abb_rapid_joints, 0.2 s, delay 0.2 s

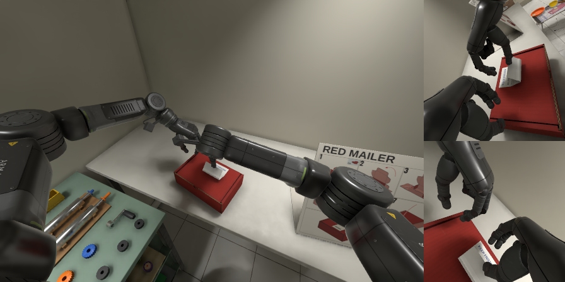R joints 78 -1 -79 88 35 -92 77, 490 131 948, 6 1 -100, 99 10 6, 31, tips 15 24 124, 24 70 125, 6 70 125, -10 41 66, -21 39 60. L joints 97 51 -105 77 136 -61 -69, 523 241 941, -3 -9 -100, -18 98 -9, 26, tips 15 -28 124, 24 -68 126, 6 -68 125, -10 -40 66, -21 -39 59. Torso joints 288. Base. Head 16 38. Camera 98 27 1388, 73 22 -65, 28 -96 -1
T_ROB_R: MoveAbsJ [77.6,-1.5,-78.9,88.3,34.7,-92.4,76.7], vmax, fine, tool0;
T_ROB_R: g_MoveTo 31.3;
T_ROB_R: Set_thumb [15.0,23.6,124.4];
T_ROB_R: Set_index [24.1,69.9,125.2];
T_ROB_R: Set_middle [6.4,70.0,125.4];
T_ROB_R: Set_ring [-10.0,40.7,65.6];
T_ROB_R: Set_little [-21.1,39.4,59.8];
T_ROB_L: MoveAbsJ [97.4,51.2,-105.5,76.6,136.2,-60.9,-69.0], vmax, fine, tool0;
T_ROB_L: g_MoveTo 25.5;
T_ROB_L: Set_thumb [15.3,-27.8,124.0];
T_ROB_L: Set_index [23.6,-68.4,125.7];
T_ROB_L: Set_middle [6.4,-68.3,125.0];
T_ROB_L: Set_ring [-9.7,-40.5,65.6];
T_ROB_L: Set_little [-21.0,-38.9,59.3];
Set_torso [288.5];
Set_base [0.0,0.0,0.0];
Set_head [16.0,38.0];

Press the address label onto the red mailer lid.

T_ROB_R: MoveAbsJ [79.5,-1.6,-80.6,89.5,36.7,-92.7,79.0], vmax, fine, tool0;
T_ROB_R: g_MoveTo 31.2;
T_ROB_R: Set_thumb [14.8,23.5,124.4];
T_ROB_R: Set_index [24.1,70.0,125.2];
T_ROB_R: Set_middle [6.4,70.1,125.4];
T_ROB_R: Set_ring [-10.1,40.4,64.7];
T_ROB_R: Set_little [-20.8,39.4,59.9];
T_ROB_L: MoveAbsJ [95.2,48.5,-104.4,72.6,138.3,-63.0,-72.4], vmax, fine, tool0;
T_ROB_L: g_MoveTo 20.9;
T_ROB_L: Set_thumb [14.6,-28.6,123.9];
T_ROB_L: Set_index [23.6,-64.3,125.6];
T_ROB_L: Set_middle [6.4,-64.2,125.0];
T_ROB_L: Set_ring [-9.7,-40.4,66.5];
T_ROB_L: Set_little [-21.1,-38.9,60.2];
Set_base [-0.1,0.1,0.0];
